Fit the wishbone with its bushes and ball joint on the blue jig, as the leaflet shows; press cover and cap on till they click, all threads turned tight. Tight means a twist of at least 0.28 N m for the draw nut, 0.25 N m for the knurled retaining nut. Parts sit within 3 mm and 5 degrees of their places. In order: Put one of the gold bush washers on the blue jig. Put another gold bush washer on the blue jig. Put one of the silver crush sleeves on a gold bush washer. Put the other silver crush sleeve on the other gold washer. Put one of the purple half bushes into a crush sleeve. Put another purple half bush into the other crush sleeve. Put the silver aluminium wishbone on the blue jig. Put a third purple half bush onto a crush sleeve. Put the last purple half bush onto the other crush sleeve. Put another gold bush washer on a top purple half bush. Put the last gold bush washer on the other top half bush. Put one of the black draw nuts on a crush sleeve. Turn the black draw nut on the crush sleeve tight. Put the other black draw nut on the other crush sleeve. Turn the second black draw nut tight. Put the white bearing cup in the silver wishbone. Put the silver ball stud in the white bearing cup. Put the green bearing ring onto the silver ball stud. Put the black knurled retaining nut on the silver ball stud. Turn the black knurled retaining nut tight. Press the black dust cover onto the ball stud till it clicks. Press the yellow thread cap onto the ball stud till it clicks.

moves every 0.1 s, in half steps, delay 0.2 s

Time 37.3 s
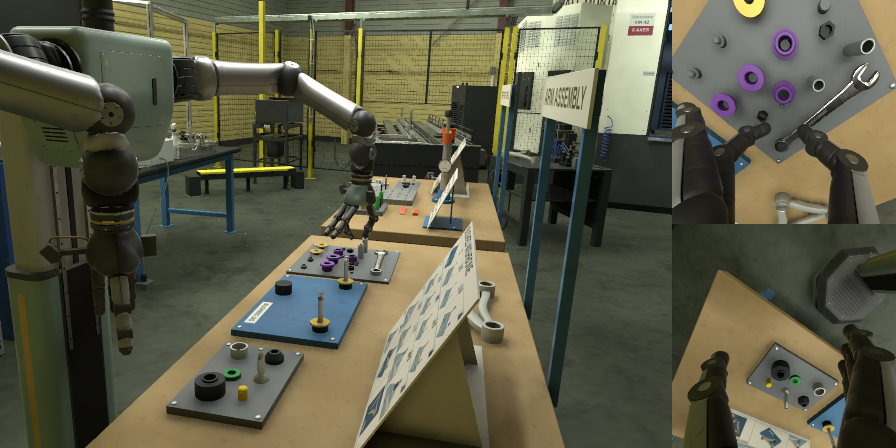C514 R424587436500600501456499590126t500425645i523574647m500574647r477574647e363489405 L524601628500600499585501552030t500524645i523404635m500477647r477400631e465494659

L507528534
L502530513e508526495
L499520502e504520495
L497508501500498500500e506506494
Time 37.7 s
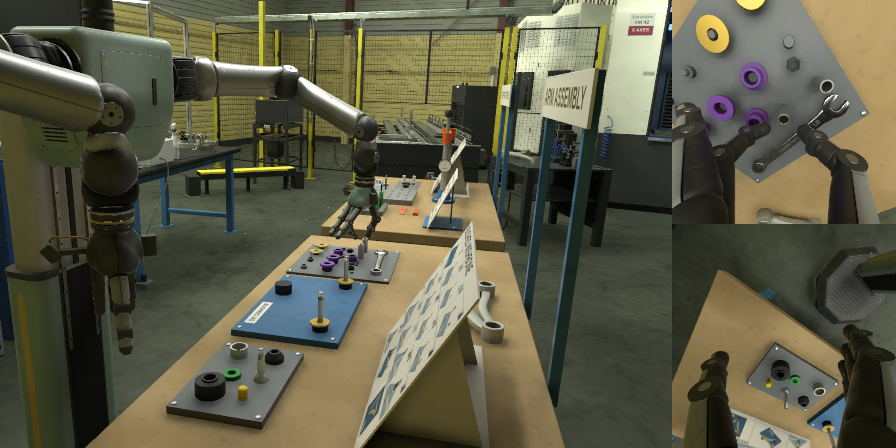C514 R424587436500600501456499590126t500425645i523574647m500574647r477574647e363489405 L527606639500600500585500553030t500524645i523404635m500477647r477400631e465498660

L498500499
hold
hold
hold
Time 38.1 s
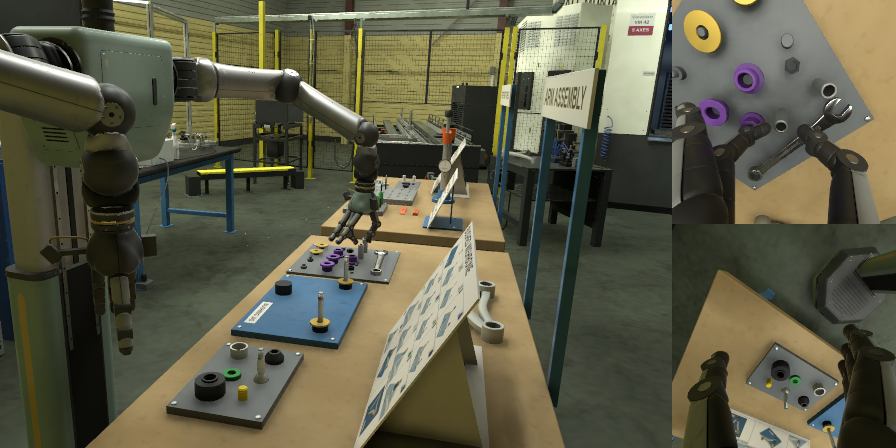C514 R424587436500600501456499590126t500425645i523574647m500574647r477574647e363489405 L527608639500600500584500554030t500524645i523404635m500477647r477400631e466499659

hold
hold
hold
L497498497
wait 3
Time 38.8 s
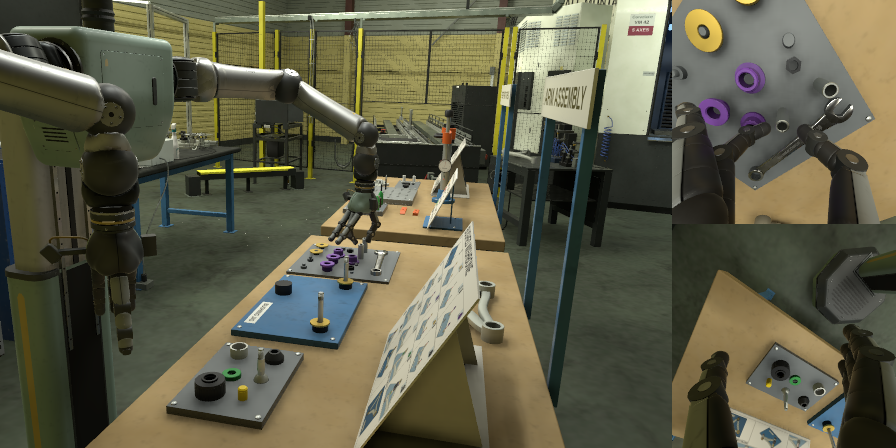C514 R424587436500600501456499590126t500425645i523574647m500574647r477574647e363489405 L527608639500600500584500554030t500524645i523404635m500477647r477400631e466499659

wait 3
L496510499
L496522499
L496526499
L498522499
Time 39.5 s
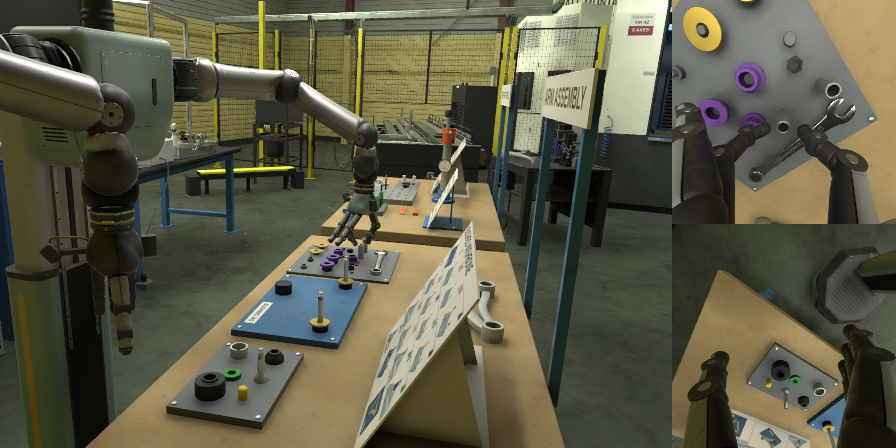C514 R424587436500600501456499590126t500425645i523574647m500574647r477574647e363489405 L527611638500600500584500554030t500524645i523404635m500477647r477400631e466500659

L498512499
hold
hold
Lt500498500i500493494m500502500r500497498
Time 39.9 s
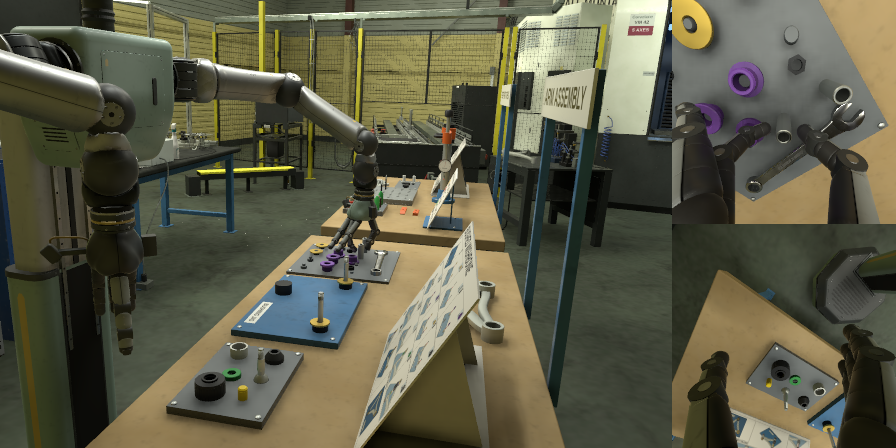C514 R424587436500600501456499590126t500425645i523574647m500574647r477574647e363489405 L527614638500600500584500554030t500524645i523404635m500477647r477400631e467502658

Lt500494500m500505500
Lt500491500m500509500
Lt500494500m500505500
Lt500494500m500505500
Lt500498499m500502499
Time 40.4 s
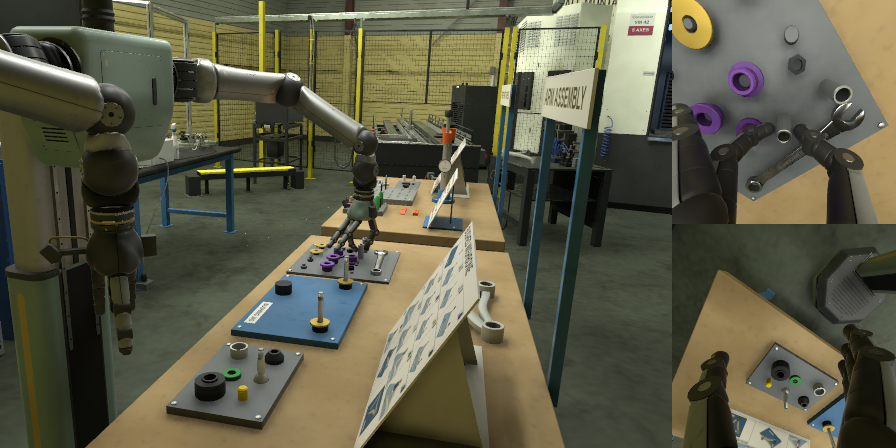C514 R424587436500600501456499590126t500425645i523574647m500574647r477574647e363489405 L527614638500600500584500554017t500518645i523400631m500484647r477398629e467502658

Lt500493497i500499499m500511496r500502502
Lt500488495i500503502m500519492r500506505
Lt500485493i500506505m500524489
Li500507505r500506505
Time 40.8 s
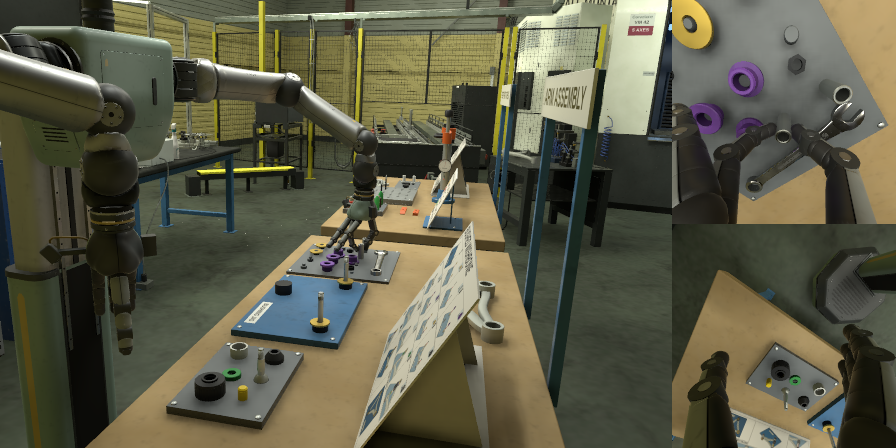C514 R424587436500600501456499590126t500425645i523574647m500574647r477574647e363489405 L527614638500600500584500554012t500516645i523401632m500485646r477399631e467502658

Lt500485493i500505504r500506505
Lt500485494i500503502r500507505
Li500501501r500507505
L498494499r500506504
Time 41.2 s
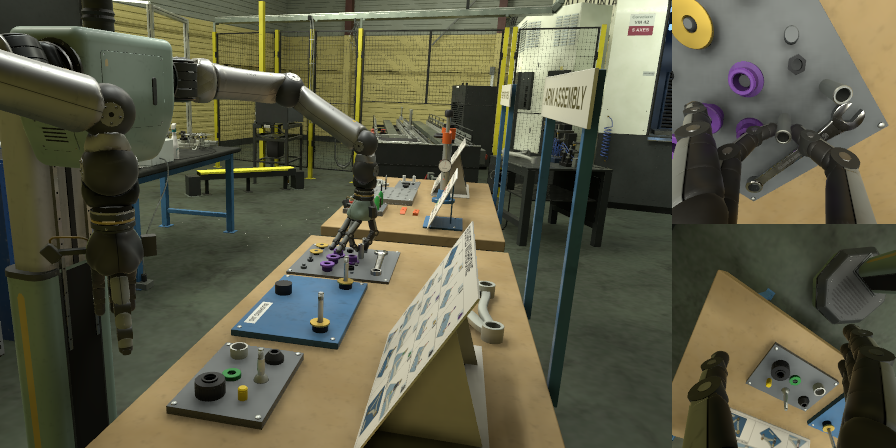C514 R424587436500600501456499590126t500425645i523574647m500574647r477574647e363489405 L527614638500600500584500554011t500515644i523410640m500486646r477407637e467502658

L498476499m500523489r500506504
L497454497
L494440487
L491436471
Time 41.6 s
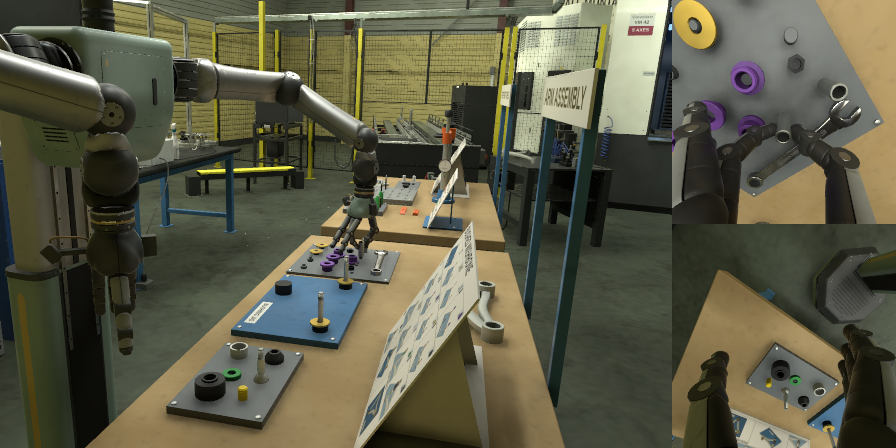C514 R424587436500600501456499590126t500425645i523574647m500574647r477574647e363489405 L527610638500600500584500554011t500515644i523411640m500486646r477414642e466500659

L487446442500504500500
L483458419
L480466408500504500500
L480468403500504500500e525484467
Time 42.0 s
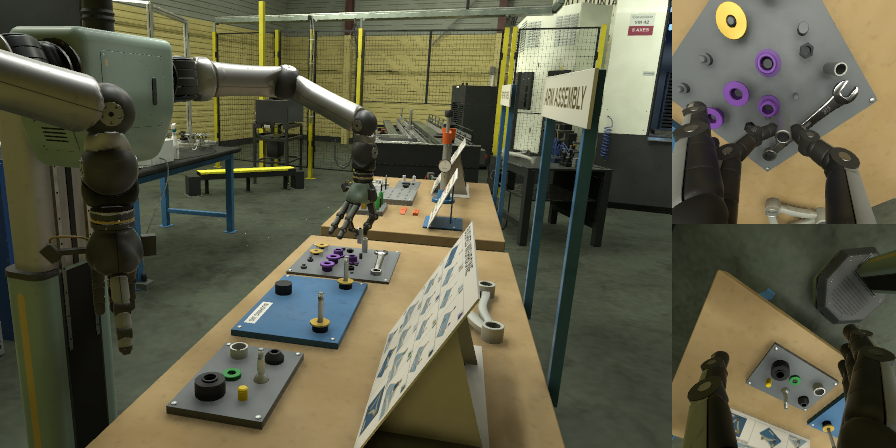C514 R424587436500600501456499590126t500425645i523574647m500574647r477574647e363489405 L524598627500600500585500552011t500515644i523411640m500486646r477415642e465495660

L479468405500504500500e528478463
Re503496499 L479466405500504500500
L480466403500504500500
L479468405500504500500
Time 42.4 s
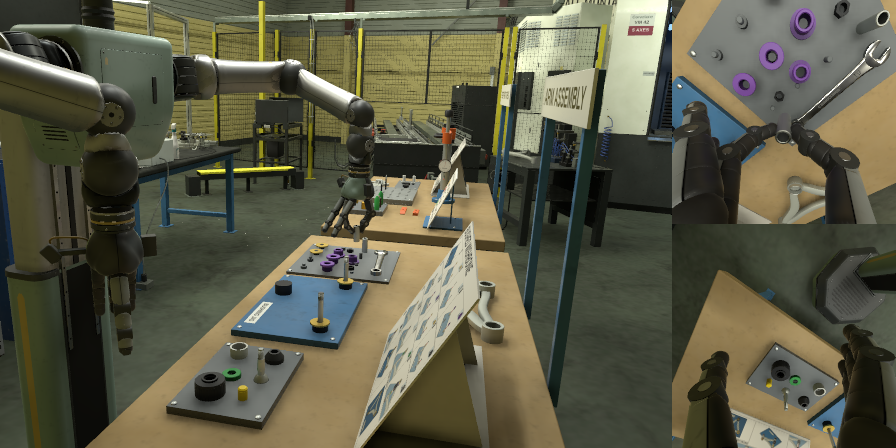C514 R424587435500600501456499590126t500425645i523574647m500574647r477574647e363488405 L520591606501600500587500550011t500515644i523411640m500486646r477415642e470491653

L479466405500504500500e532476441
L481468406499504502500e531462433
L483468411500504500500
L482472421500504500500e523472438
